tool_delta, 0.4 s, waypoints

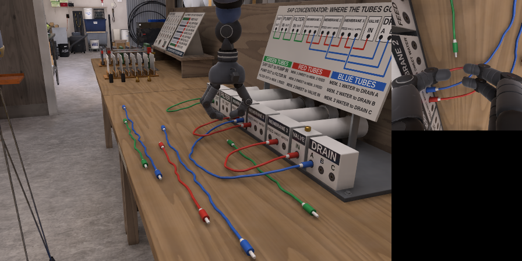R 94 314 1044, 0 100 0, -98 0 -18, 22, tips 0 -23 159, 15 22 160, -15 22 160. Base. Camera 391, 0 32 95, 100 0 0

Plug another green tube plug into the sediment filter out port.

R535501509500500460501t500500500i500500500m500500500 B500500500
